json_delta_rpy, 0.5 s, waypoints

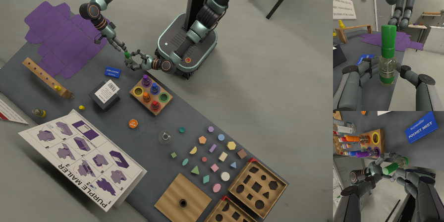R 593 -54 162, -1 62 -79, -1 -79 -62, 34, tips 0 -26 145, 12 25 146, -12 25 147. L 591 -25 66, 34 -90 -27, -94 -35 -1, 31, tips 0 22 144, 12 -26 147, -12 -26 147. Base. Camera 860 446 1303, -13 -10 -99, -63 78 0

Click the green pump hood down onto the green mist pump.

{"right": {"position": {"x": -0.2, "y": -0.1, "z": 0.1}, "thumb": {"thumb_x": 0.0, "thumb_y": -0.1, "thumb_z": 0.0}, "index": {"index_x": 0.0, "index_y": -0.5, "index_z": 0.5}, "middle": {"middle_x": 0.0, "middle_y": -0.1, "middle_z": 0.1}}, "left": {"position": {"x": -0.2, "y": 0.0, "z": 0.3}, "grip": 0.12, "thumb": {"thumb_x": 0.0, "thumb_y": -28.7, "thumb_z": -13.2}, "index": {"index_x": 0.0, "index_y": 25.1, "index_z": -9.4}, "middle": {"middle_x": 0.0, "middle_y": 25.7, "middle_z": -9.5}}, "base": {"forward": 0.0, "left": -0.1, "turn_left": 0.0}}
